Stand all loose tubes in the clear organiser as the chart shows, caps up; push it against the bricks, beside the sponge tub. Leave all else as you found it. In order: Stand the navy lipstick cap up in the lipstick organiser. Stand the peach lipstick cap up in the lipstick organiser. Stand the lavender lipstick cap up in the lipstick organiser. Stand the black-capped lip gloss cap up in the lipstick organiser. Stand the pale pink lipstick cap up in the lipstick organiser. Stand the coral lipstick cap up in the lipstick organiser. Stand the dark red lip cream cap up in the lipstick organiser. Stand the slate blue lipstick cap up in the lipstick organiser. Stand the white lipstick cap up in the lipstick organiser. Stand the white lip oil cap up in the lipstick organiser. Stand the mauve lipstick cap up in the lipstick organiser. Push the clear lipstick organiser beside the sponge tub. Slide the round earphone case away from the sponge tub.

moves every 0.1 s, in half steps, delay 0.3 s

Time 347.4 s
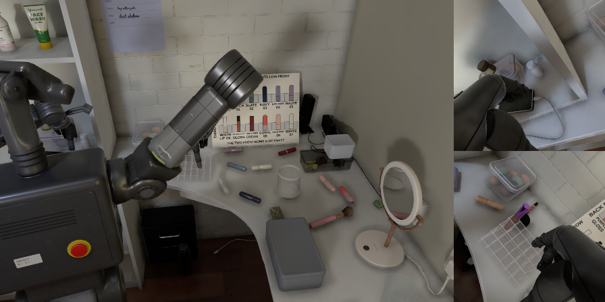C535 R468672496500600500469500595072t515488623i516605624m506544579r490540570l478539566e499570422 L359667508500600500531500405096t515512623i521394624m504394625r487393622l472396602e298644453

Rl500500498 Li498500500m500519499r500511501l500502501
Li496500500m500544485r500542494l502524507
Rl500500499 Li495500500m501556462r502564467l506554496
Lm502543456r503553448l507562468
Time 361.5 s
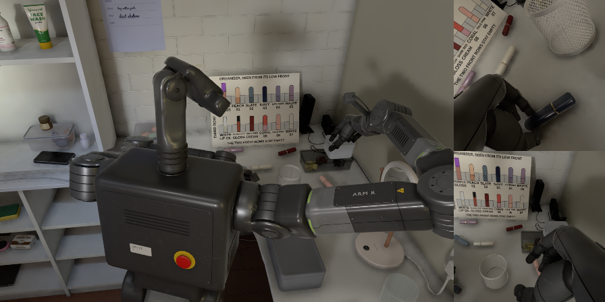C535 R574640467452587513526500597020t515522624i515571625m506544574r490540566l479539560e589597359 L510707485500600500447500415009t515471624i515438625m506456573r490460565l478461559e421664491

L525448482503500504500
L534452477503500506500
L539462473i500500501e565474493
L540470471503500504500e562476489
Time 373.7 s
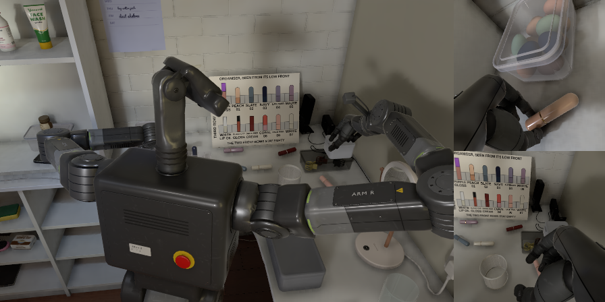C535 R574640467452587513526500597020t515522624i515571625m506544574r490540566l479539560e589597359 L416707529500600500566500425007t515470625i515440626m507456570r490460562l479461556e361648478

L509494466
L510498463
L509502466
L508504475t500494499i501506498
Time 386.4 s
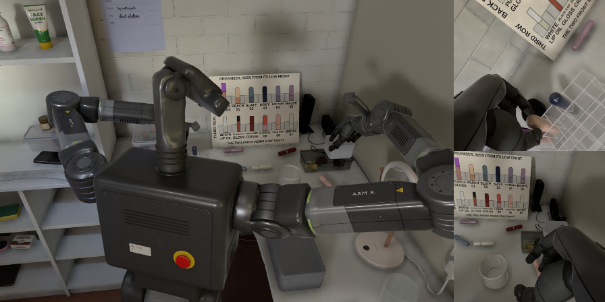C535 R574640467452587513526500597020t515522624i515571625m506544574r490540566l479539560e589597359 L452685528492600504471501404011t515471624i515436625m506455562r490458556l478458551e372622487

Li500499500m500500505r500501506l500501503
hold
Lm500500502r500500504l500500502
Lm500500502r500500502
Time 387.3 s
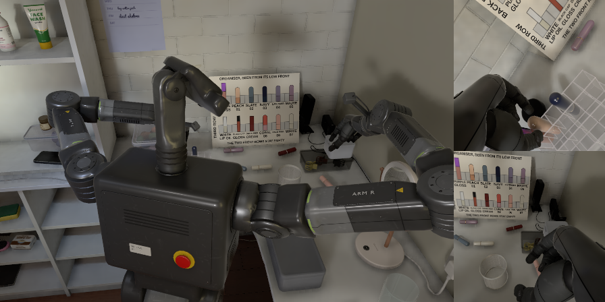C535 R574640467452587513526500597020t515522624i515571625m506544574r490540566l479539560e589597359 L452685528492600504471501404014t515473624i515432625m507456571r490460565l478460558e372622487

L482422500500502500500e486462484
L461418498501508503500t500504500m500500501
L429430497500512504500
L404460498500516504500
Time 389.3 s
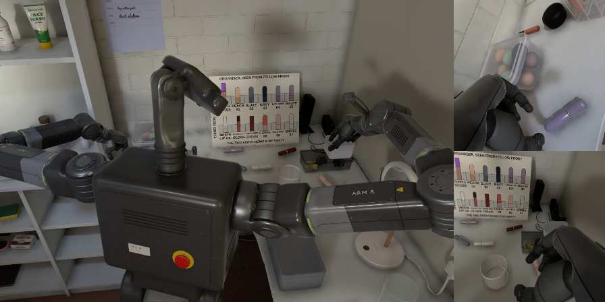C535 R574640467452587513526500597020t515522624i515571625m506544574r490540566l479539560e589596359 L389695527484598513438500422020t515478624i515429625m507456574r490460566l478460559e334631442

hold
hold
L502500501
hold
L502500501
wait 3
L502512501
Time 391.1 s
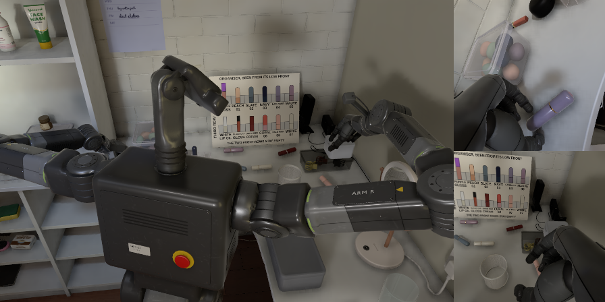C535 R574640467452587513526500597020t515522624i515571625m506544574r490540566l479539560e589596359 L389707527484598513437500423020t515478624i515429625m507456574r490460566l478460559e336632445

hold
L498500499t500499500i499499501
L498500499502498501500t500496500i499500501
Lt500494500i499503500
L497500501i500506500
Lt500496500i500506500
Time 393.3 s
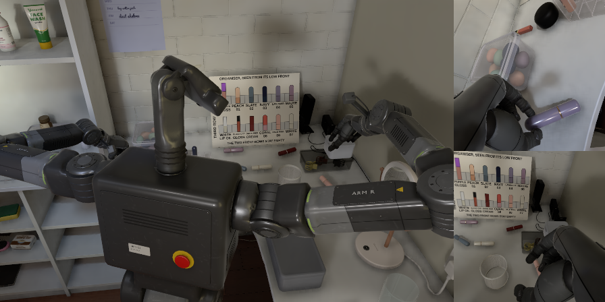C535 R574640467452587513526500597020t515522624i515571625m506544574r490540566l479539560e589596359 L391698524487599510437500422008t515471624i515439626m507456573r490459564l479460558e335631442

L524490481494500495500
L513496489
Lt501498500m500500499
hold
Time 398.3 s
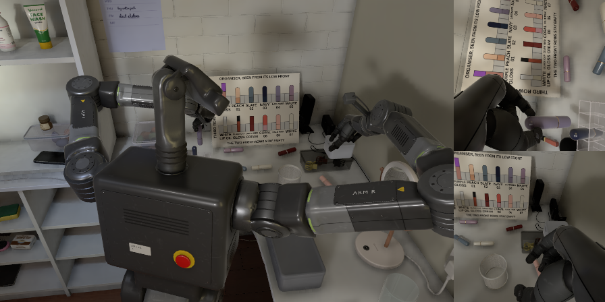C535 R574640467452587513526500597020t515522624i515571625m506544574r490540566l479539560e589596359 L471663527470588536427502432007t515469624i515438626m506456567r490458560l478459554e388614493

L498546499e504520505
L498546499e504522505
L498550499
L496556498
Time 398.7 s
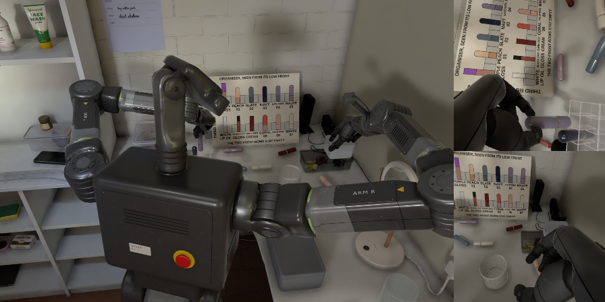C535 R574640467452587513526500597020t515522624i515571625m506544574r490540566l479539560e589596359 L471671527470588536427503431007t515469624i515438626m506456567r490458560l478459554e389617494

L498548499
L498534499t500497499i501503499m500500501l500500501
L498518499t500499500i500501500m500500501l500500501
Lt500501500i500499500m500500499l500500499
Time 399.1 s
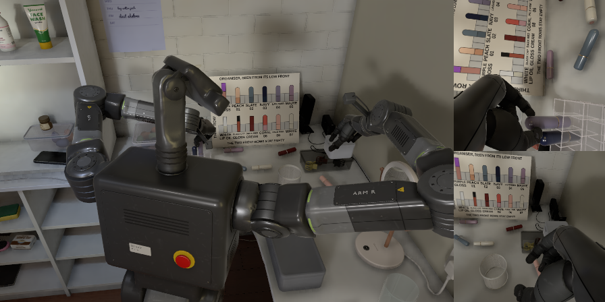C535 R574640467452587513526500597020t515522624i515571625m506544574r490540566l479539560e589596359 L471681527470588536427503431007t515469624i515438626m506456567r490458560l478459554e389622495

Lt500501500i499499500m500500499l500500499
Lt500502500i499498500
Lt500503500i499497500
Lt500504500i500496500
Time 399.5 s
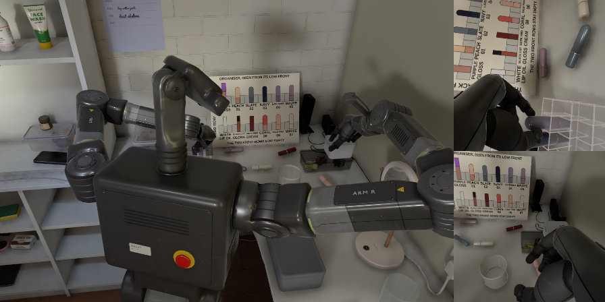C535 R574640467452587513526500597020t515522624i515571625m506544574r490540566l479539560e589596359 L471686527470588536427503431009t515470624i515438626m506456567r490458560l478459554e390625495

Lt500502500i500495500m500500502r500500502l500500502
Li500497500m500499503r500501503l501502503
Lm500499504r500502503
Lm500500502r500501503l501501503
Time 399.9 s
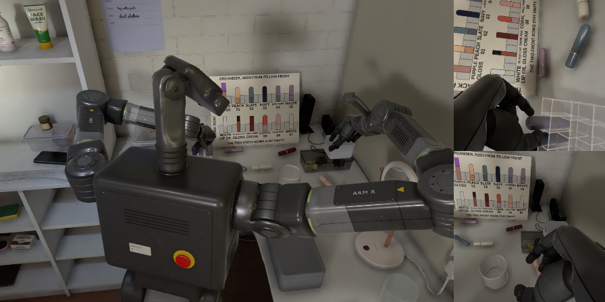C535 R574640467452587513526500597020t515522624i515571625m506544574r490540566l479539560e589596359 L471686527470588536427503431014t515474624i515434626m506456567r490458560l478459554e390625495

Lm500500502
Lm500500502r500500502l500500502
Lm500500502
Lm500500502l500500501
hold
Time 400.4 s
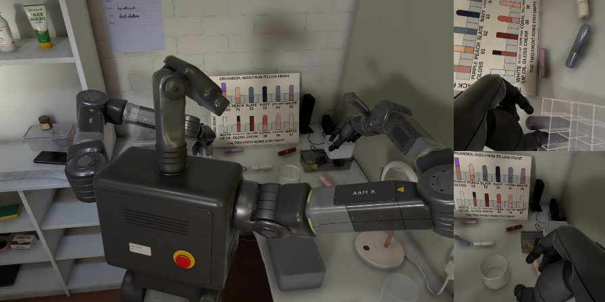C535 R574640467452587513526500597020t515522624i515571625m506544574r490540566l479539560e589596359 L471686527470588536427503431015t515474624i515432626m506456571r490460565l479461558e390625495

L498486499
L498468499m500501501
L491454513498504499500
L476450537498510499500m500501501e464468486
L461462566498518499500
L451480585498526499500
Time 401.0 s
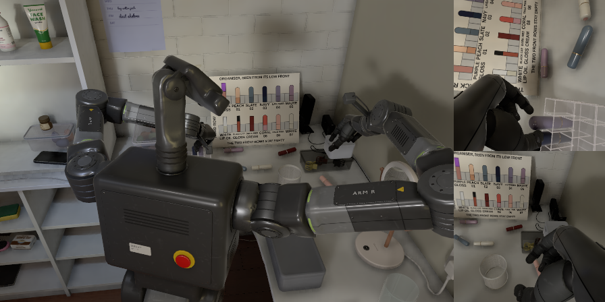C535 R574640467452587513526500597020t515522624i515571625m506544574r490540566l479539560e589596359 L471684527470588536427503431015t515474624i515432626m506456573r490460566l479461559e390624495

L446504596496534498500
L447520594495538497500
L448532590496540500500
L450536587496542500500
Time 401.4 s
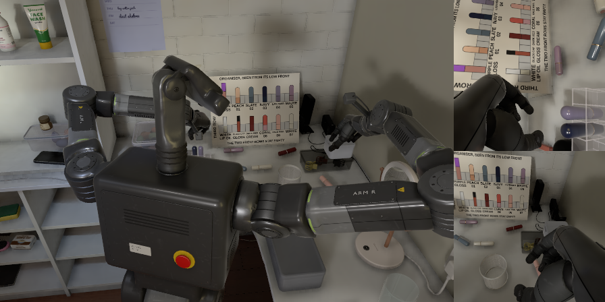C535 R574640467452587513526500597020t515522624i515571625m506544574r490540566l479539560e589596359 L465677538474589538420502440015t515474624i515432626m506457574r490460566l479461559e381620491

L452540583498540499500
L452542583498538499500
L456542581498536499500e525566513
L458542577498532499500e539572516
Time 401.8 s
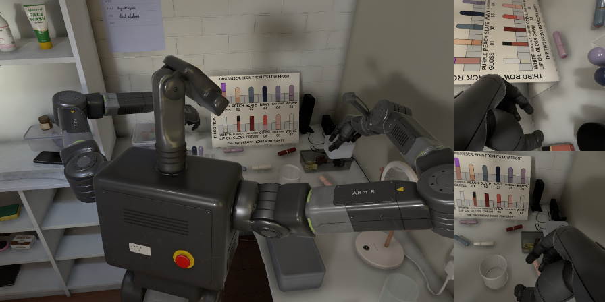C535 R574640467452587513526500597020t515522624i515571625m506544574r490540566l479539560e589596359 L455683556484591539407500463015t515474624i515432626m506457574r490460566l479461559e375624489

L461538566498524499500
L471526548500514500500
L483516529502508501500
L491506513
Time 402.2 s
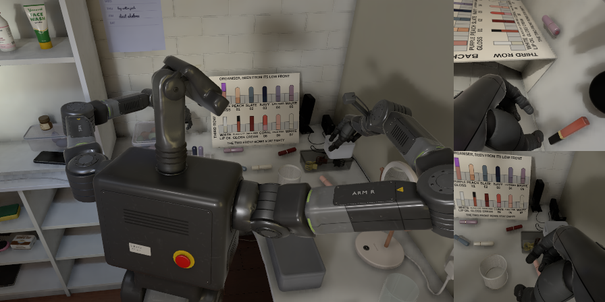C535 R574640467452587513526500597020t515522624i515571625m506544574r490540566l479539560e589597359 L447691572494592540401500485015t515474624i515432626m506457574r490460566l479461559e379635491

hold
hold
hold
L498512499
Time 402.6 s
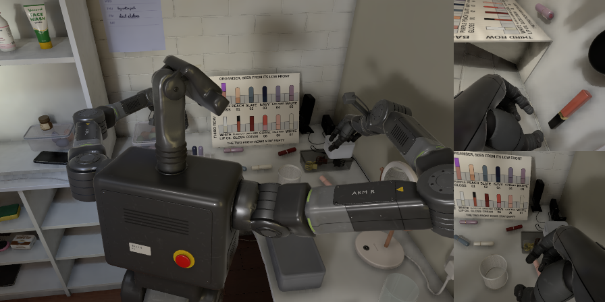C535 R574640467452587513526500597020t515522624i515571625m506544574r490540566l479539560e589596359 L443696580497592540400500492015t515474624i515432626m506457574r490460566l479461559e386640493

L498526499502498501500
L498540499
L498542499
L498538499
L498526499
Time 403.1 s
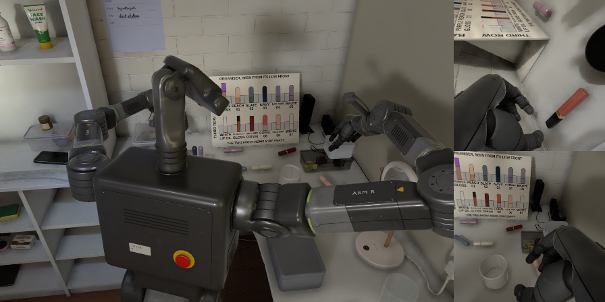C535 R574640467452587513526500597020t515522624i515571625m506544574r490540566l479539560e589597359 L443698580497591540400500492015t515474624i515432626m506457574r490460566l479461559e386642493

L499516497
L499510497
hold
hold
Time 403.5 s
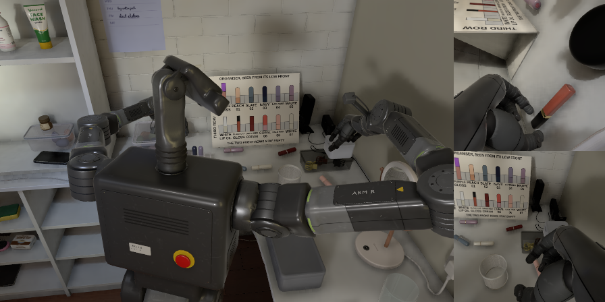C535 R574640467452587513526500597020t515522624i515571625m506544574r490540566l479539560e589597359 L443706580496591541400500492015t515474624i515432626m506457574r490460566l479461559e388646493

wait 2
L498498499t500498500i500504499
Lt500495500i500506500
hold
Lt500496500i500505500
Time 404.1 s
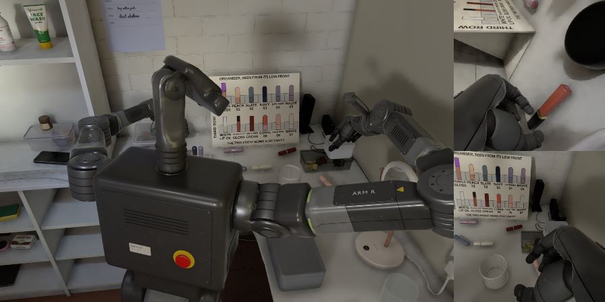C535 R574640467452587513526500597020t515522624i515571625m506544574r490540566l479539560e589597359 L443707580497591541400500492014t515474624i515432626m506457574r490460566l479461559e388646493

Lt500496500i501507500
Li501507500
Lt500496500i501506500
Lt500501500i501503499
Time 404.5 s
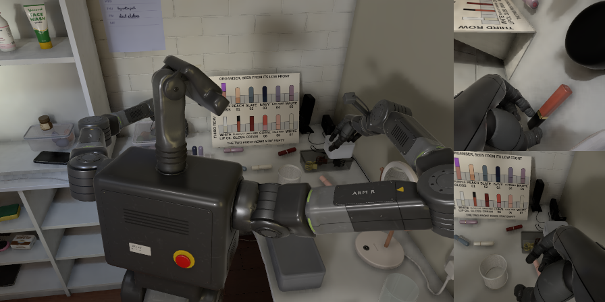C535 R574640467452587513526500597020t515522624i515571625m506544574r490540566l479539560e589597359 L443707580497591541400500492006t515469624i515439626m506457574r490460566l479461559e388646493

L496498498t500499500i501504499
L497490496m500500499r500500499l500500499
L498480495i500502499
L501464489496500500500
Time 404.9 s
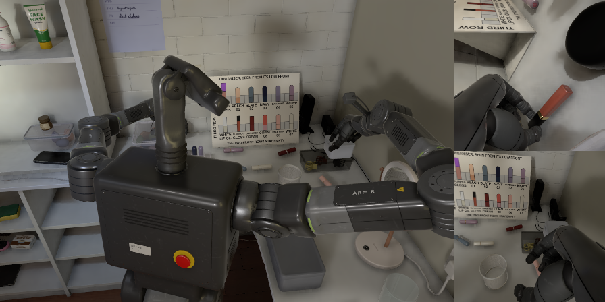C535 R574640467452587513526500597020t515522624i515571625m506544574r490540566l479539560e589597359 L443707580497591541400500492004t515468625i516442626m506457574r490460566l479461559e388646493

L500454482491500500500m500500499
L500446475485500499500e488464501
L499450468480500499500e490464502
L502454461477500497500
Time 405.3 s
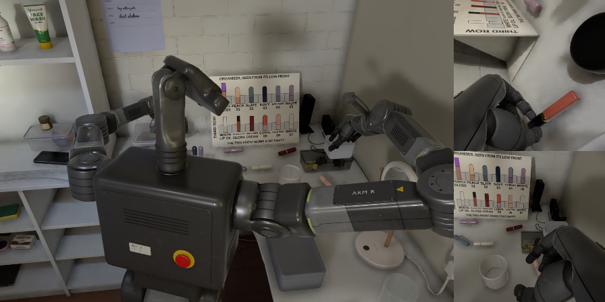C535 R574640467452587513526500597020t515522624i515571625m506544574r490540566l479539560e589597359 L443701578496592538400500491004t515469625i516442625m506457573r490460565l479461558e386643493

L503462454476500499500
L503470452477500497500
L502478454480500499500
L500488462485500499500
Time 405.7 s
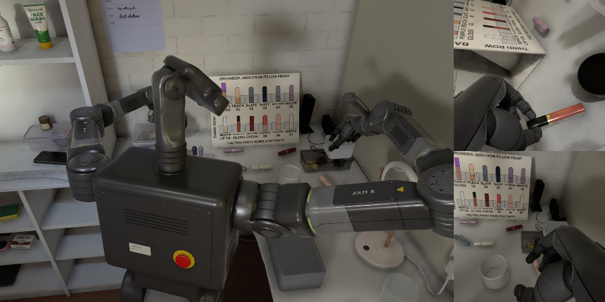C535 R574640467452587513526500597020t515522624i515571625m506544574r490540566l479539560e589596359 L443694571497596527400500491004t515468625i516443625m506457573r490460565l479461558e384638493

L501492471491500500500
L500498482
L499498493498500499500
hold
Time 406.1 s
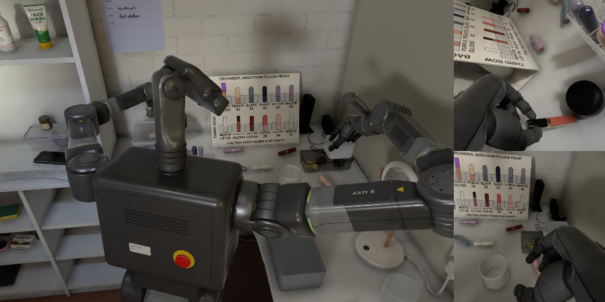C535 R574640467452587513526500597020t515522624i515571625m506544574r490540566l479539560e589597359 L444690562498599515400500491004t515468625i516443625m506457573r490460565l479461558e380636491

hold
hold
hold
hold
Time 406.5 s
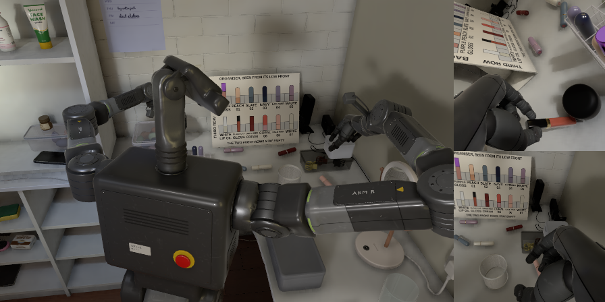C535 R574640467452587513526500597020t515522624i515571625m506544574r490540566l479539560e589597359 L444690562499599514400500491004t515468625i516443625m506457573r490460565l479461558e379636491

L501498498
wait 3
Lt501496499i500503500
L499494497t501494498i500504499m500500498r500499498l500499498
L500476496i501505499m500500497
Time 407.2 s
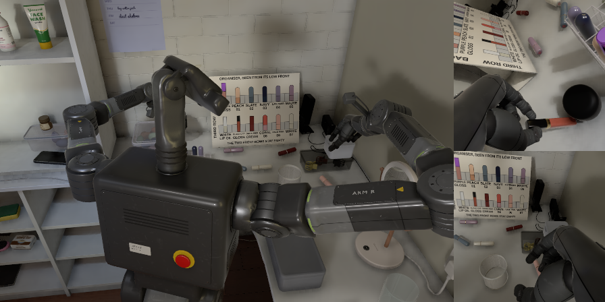C535 R574640467452587513526500597020t515522624i515571625m506544574r490540566l479539560e589597359 L445690562499599514400500491004t515468625i516443625m506457573r490460565l479461558e380636491

L499454493502502501500t501494499r500500497l501499498
L499426484507506499500m500500498r500499498l501500498e480464492
L500408473514510498500m500500498e467456485
L502396461520516497500l500500499e460456481
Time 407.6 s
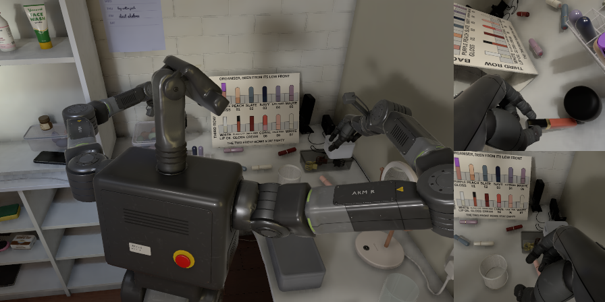C535 R574640467452587513526500597020t515522624i515571625m506544574r490540566l479539560e589597359 L445688561499599514400500492002t515467624i516443626m506457570r490459563l478460557e379635491

L503396454522520498500e458462476
L505398446524522497500e454470472
L507402438525522495500e453472469
L507414425526522493500t500494498i501507498m500500499r499500499l500500499e450478465
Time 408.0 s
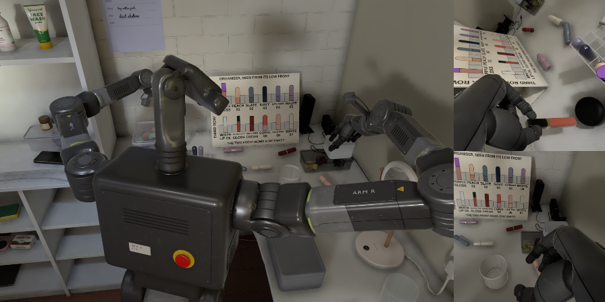C535 R574640467452587513526500597020t515522624i515571625m506544574r490540566l479539560e589596359 L445670556501597524400501500002t516466625i516443626m506456568r491459561l479460555e374628488

L509426414527522491500t500493498i501508498r499500498
L511454402524520492500t500492497i501509497m500499498r499500497l500499498
L513482396523518491500t501491497m500500497
L513512405518516491500i501509497r500499498l500499498
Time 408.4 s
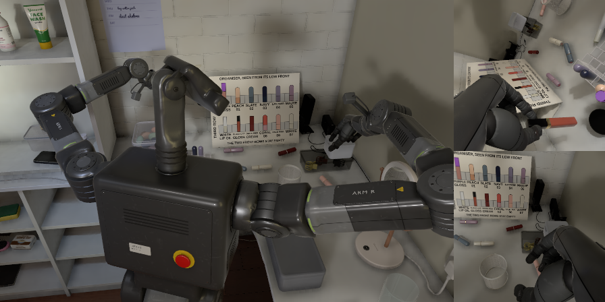C535 R574640467452587513526500597020t515522624i515571625m506544574r490540566l479539560e589597359 L448652544509591540401503515002t516466625i516443626m506456568r490459561l479460555e364622482

L510532420513514493500t501490497m500500497r500499498l500499498
L506536445506508497500m500499498r500499498
L504528466t501493498i501506498
L501516485t501495499i501505499m500500501r500500501l501501501
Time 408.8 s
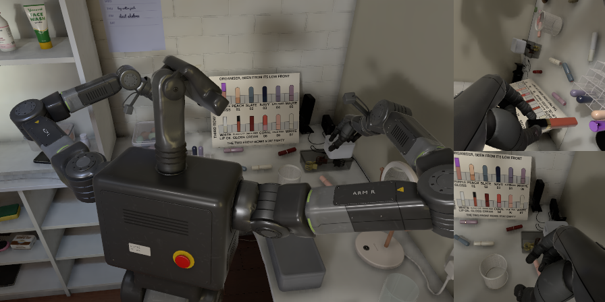C535 R574640467452587513526500597020t515522624i515571625m506544574r490540566l479539560e589596359 L451650526518583552404504527002t515466624i516443626m507456565r490458558l478459552e354623474

Lm500501503r500501502l501501502
Lt500495499r500501503l501501503
Lm500500503
hold
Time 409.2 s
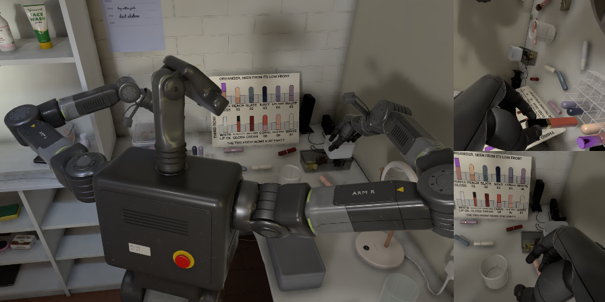C535 R574640467452587513526500597020t515522624i515571625m506544574r490540566l479539560e589596359 L452655520520582553404505529002t516466624i516443626m507456565r490458558l478459552e351626470

hold
L498508499501502494500
L497520501504500488500
L496540500503500490500e484510483
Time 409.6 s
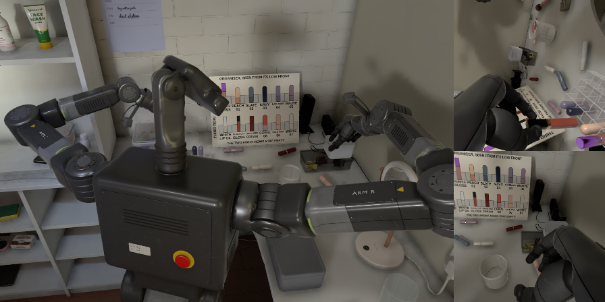C535 R574640467452587513526500597020t515522624i515571625m506544574r490540566l479539560e589596359 L452655520520582553404505529002t516467625i516443626m507456568r490459560l479459554e351626470

L496556500
L498566499
L500568500
L500556500
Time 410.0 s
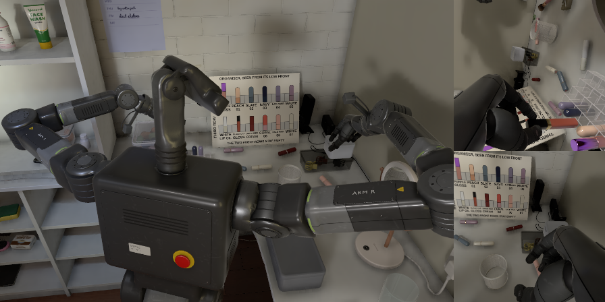C535 R574639467452587513526500597020t515522624i515571625m506544574r490540566l479539560e589596359 L452662520525580554405510530002t515467625i516443626m507456568r490459560l479459554e349628468

L500546500501500498500
L498542499
L498542499
L498544499
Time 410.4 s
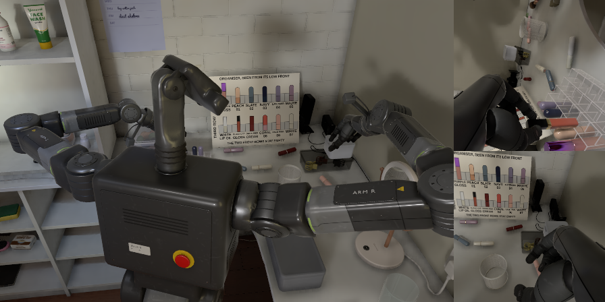C535 R574640467452587513526500597020t515522624i515571625m506544574r490540566l479539560e589596359 L452673520525580554405510530002t515467625i516443626m507456568r490459560l479459554e349632468

L500546500
L500538500
L498526499t500496499i500504499
L498512499t500499500i500501500
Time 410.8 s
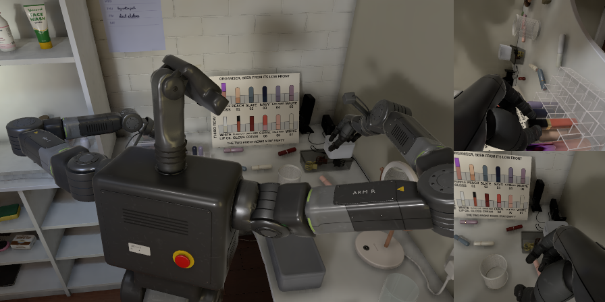C535 R574640467452587513526500597020t515522624i515571625m506544574r490540566l479539560e589596359 L452682520525580554405510530002t515467625i516443626m507456568r490459560l479459554e349634468

Lt500501500i500499500
Lt500501500i500499500
Lt500502500i500498500
Lt500503500i500497500
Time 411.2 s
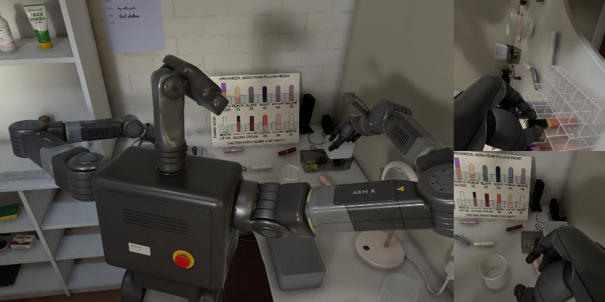C535 R574640467452587513526500597020t515522624i515571625m506544574r490540566l479539560e589596359 L452686520525580554405510530003t515467625i516442627m507456568r490459560l479459554e349636468

Lt500506500i499493499m500500501r500500501l500500501
Lt500504500m500500502r500501503l500500502
Lt500501500r500501504
Li500499500m500500502r500501504l500500502
